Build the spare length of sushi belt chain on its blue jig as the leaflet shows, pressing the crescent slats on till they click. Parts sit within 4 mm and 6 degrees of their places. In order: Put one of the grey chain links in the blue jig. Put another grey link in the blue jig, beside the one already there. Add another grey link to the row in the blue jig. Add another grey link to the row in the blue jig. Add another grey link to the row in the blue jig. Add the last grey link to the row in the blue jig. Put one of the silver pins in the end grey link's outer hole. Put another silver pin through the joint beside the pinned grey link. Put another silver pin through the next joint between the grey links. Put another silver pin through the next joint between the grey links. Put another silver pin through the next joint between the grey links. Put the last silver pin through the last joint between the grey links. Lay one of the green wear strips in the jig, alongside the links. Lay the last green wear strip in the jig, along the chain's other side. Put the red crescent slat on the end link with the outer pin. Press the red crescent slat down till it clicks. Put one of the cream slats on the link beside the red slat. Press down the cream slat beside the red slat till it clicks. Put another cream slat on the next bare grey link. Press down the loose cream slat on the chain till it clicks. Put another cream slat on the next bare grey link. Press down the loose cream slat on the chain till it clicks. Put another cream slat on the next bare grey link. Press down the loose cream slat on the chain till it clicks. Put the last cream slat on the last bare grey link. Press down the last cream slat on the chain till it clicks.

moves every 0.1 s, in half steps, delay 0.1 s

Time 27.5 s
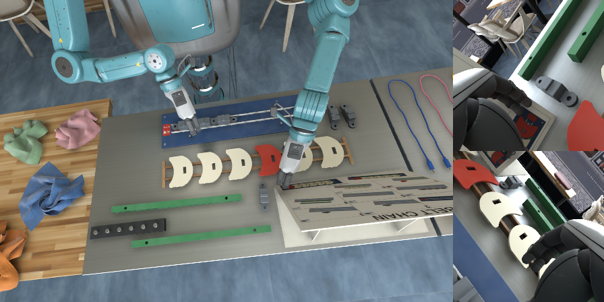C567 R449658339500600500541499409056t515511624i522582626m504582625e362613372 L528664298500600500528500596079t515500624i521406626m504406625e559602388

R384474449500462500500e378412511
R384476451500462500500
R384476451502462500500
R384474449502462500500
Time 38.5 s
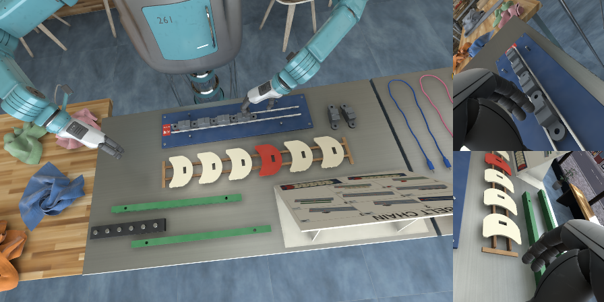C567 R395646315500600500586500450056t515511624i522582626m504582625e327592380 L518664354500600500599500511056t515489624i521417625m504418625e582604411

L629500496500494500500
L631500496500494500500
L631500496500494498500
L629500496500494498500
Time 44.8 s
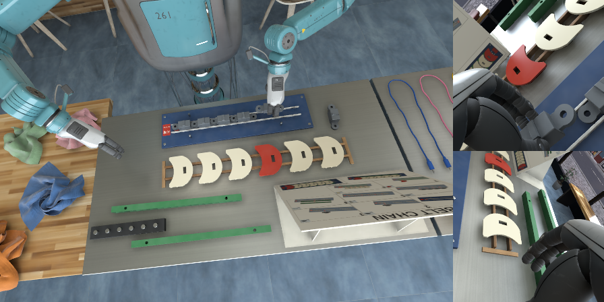C567 R395646315500600500586500450056t515511624i522582626m504582625e328589380 L522664355499599514498486599023t515472624i521435625m505434625e581603417

Re504490498
L500500500
hold
hold
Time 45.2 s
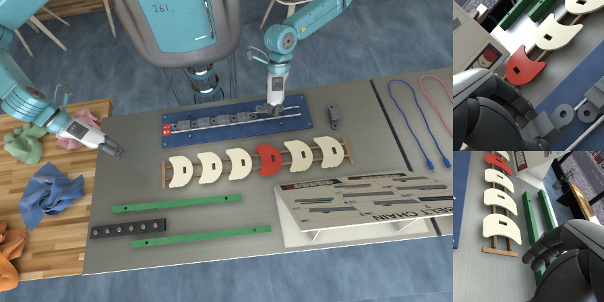C567 R395646315500600500586500450056t515511624i522582626m504582625e328587380 L522664355499599514498486599023t515472624i521435625m505434625e580602418

hold
hold
L484512500500492500500
L472528501500488498500
L476536502500488498500
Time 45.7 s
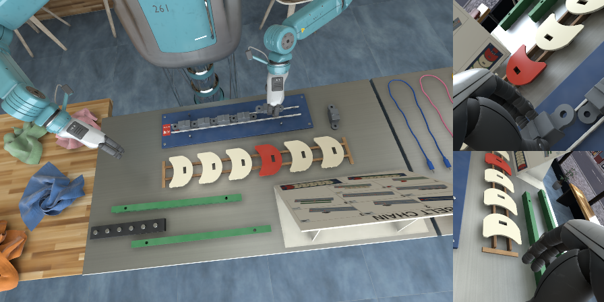C567 R395646315500600500586500450056t515511624i522582626m504582625e328587380 L520665355499599514494486599023t515472624i521435625m505434625e578606416

L490534501
L500522500500496500500
L502510500
L498506500
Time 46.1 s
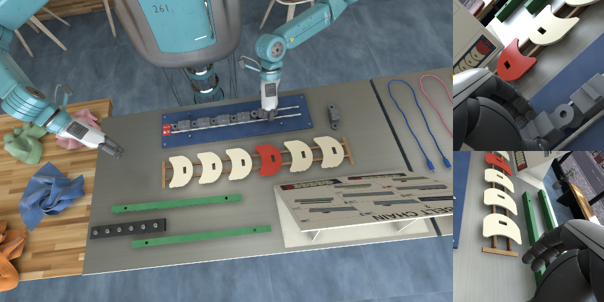C567 R395646315500600500586500450056t515511624i522582626m504582625e328587380 L518671355499599514490486599023t515472624i521435625m505434625e576610416

L496508500
L498506496
L498504496
L498504498494500499500
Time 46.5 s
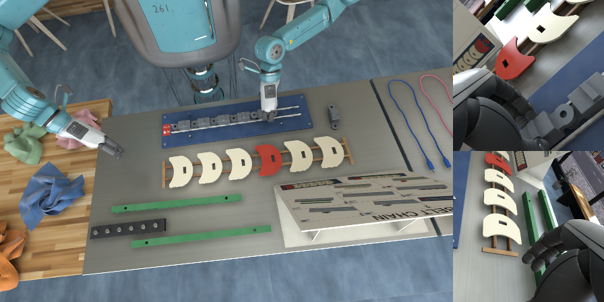C567 R395646315500600500586500450056t515511624i522582626m504582625e328587380 L518673355499599514490486599023t515472624i521435625m505434625e575611416

L498506504488500499500
L499506508482500498500
L499506508480500498500
L499506506486500499500
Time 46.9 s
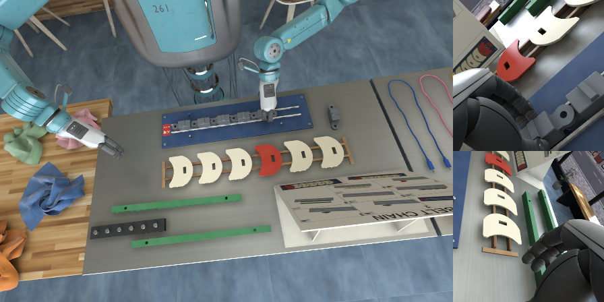C567 R395646315500600500586500450056t515511624i522582626m504582625e328587380 L517674355500600504490496599023t515472624i521435625m505434625e575612420

L500502502
hold
hold
Lt501494498i500504499m500502499
Lt500499500i500500501m500501500
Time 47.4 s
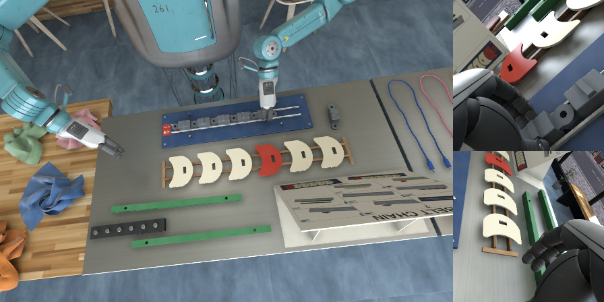C567 R395646315500600500586500450056t515511624i522582626m504582625e328587380 L517674356500600500490500599024t515473624i521434626m505434625e575612420

Lt500501500i500499500m500499500
Lt500501500i500498500m500498500
Lt500502500i500498499m500497500
Lt500502500i500497500m500497500
Lt500508500i500492500m500492500
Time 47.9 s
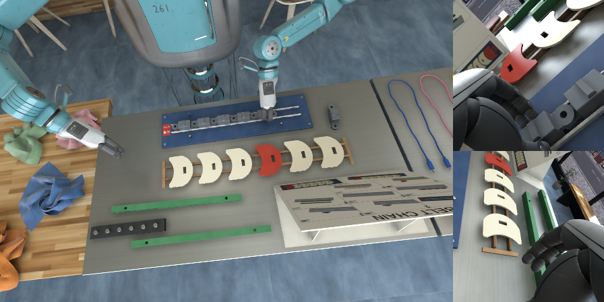C567 R395646315500600500586500450056t515511624i522582626m504582625e328587380 L517674356500600500490500599029t515475624i521432625m505431626e575612420

Lt500512500i500487500m500488500
Lt500514500i500486500m500487500
Li500491500
hold
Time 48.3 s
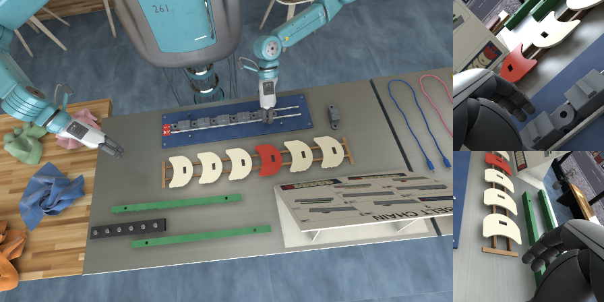C567 R395646315500600500586500450056t515511624i522582626m504582625e328587380 L517674356500600500490500599057t515489625i521417626m505417626e575612420

hold
hold
hold
L500488500
L500468500
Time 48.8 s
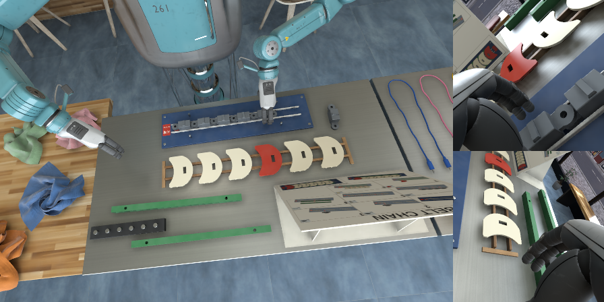C567 R395646315500600500586500450056t515511624i522582626m504582625e328587380 L517673356500600500490500599060t515491624i521416626m504416626e575612420

L516456500500512500500
L542456498500534500500
L565466496500550500500
L573482495500556500500
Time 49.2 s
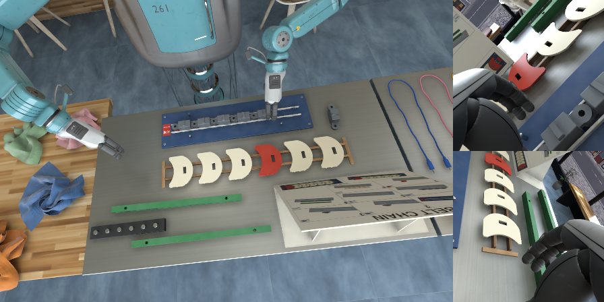C567 R395646315500600500586500450056t515511624i522582626m504582625e328587380 L525665355500600500510500599060t515491624i521416626m505416626e583597423

L575494495502556500500
L573498495502554502500
L565498494500546502500
L557498493498540500500
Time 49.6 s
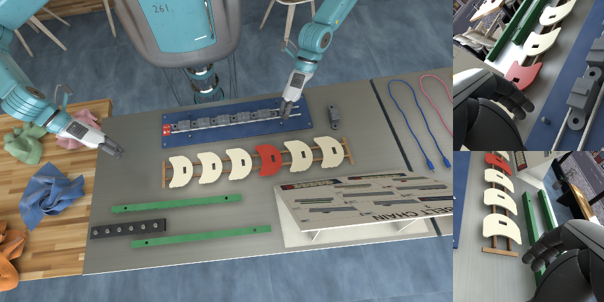C567 R395646315500600500586500450056t515511624i522582626m504582625e328587380 L540664354500600501547499588060t515491624i521416626m505416626e587582428

L551500495500536500500
L549500497500536500500
L551500497500540500500
L561500496500548500500
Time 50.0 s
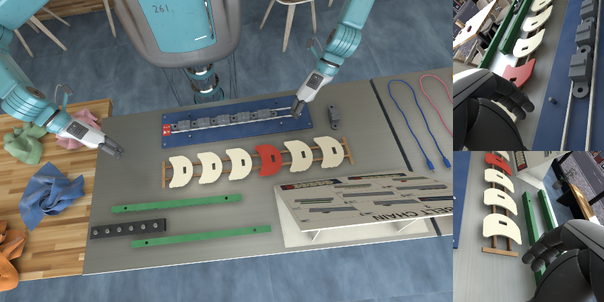C567 R395646315500600500586500450056t515511624i522582626m504582625e328587380 L551664353501600500568499573060t515491624i521416626m505416626e587580428

L569500494500554500500
L573500493500558502500
L583502492500566500500e489540451
L595508491500574500500
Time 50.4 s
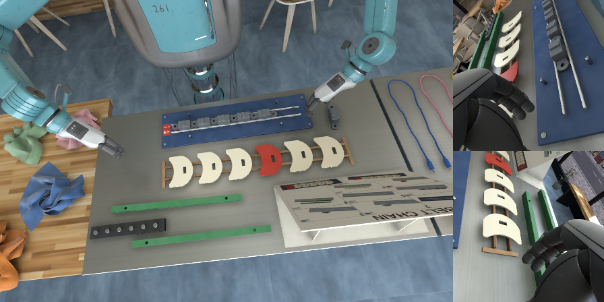C567 R395646315500600500586500450056t515511624i522582626m504582625e328587380 L567664352500600500592500538060t515491624i521416626m505416626e586586422

L585520492500566500500
L558536498502548498500
L532534499502528496500
hold
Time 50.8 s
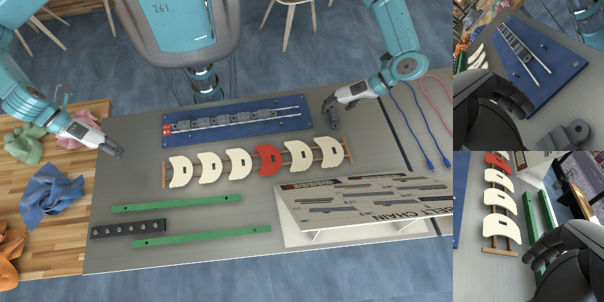C567 R395646315500600500586500450056t515511624i522582626m504582625e328587380 L580669351499600500600501503060t515491624i521416626m505416626e580596408

L504506500
L500502500500500498500
hold
L500504500t500496500i500503500m500504500
L502520502t500490500i500509500m500509500
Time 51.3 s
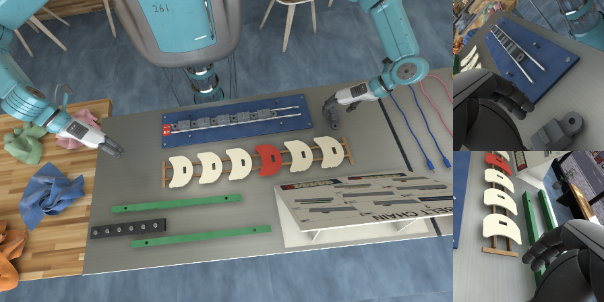C567 R395646315500600500586500450056t515511624i522582626m504582625e328587380 L580670351500600500600500502060t515491624i521416626m505416626e580596407

L502534500t500487500i500512500m500512500
L500536500t500489500i500512500m500513500
L500528500t500490500i500512500m500511500
L500516500t500491500i500506500m500506500
